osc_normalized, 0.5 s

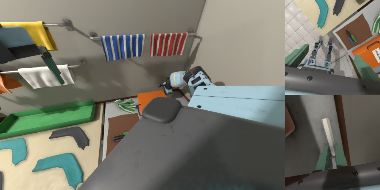R 361 -807 807, 28 -24 -93, 71 -59 37, 15. L 427 -61 1279, 0 0 -100, 0 -100 0, 110. Base. Head -54 40. Camera 105 -69 1417, 45 -62 -64, -81 -58 0

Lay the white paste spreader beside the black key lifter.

[-0.037, -0.006, 0.070, 0.000, 0.000, 0.000, 0.86, 0.000, 0.000, 0.000, 0.000, 0.000, 0.000, -1.00, 0.000, 0.000, 0.000, 0.000, 0.000]
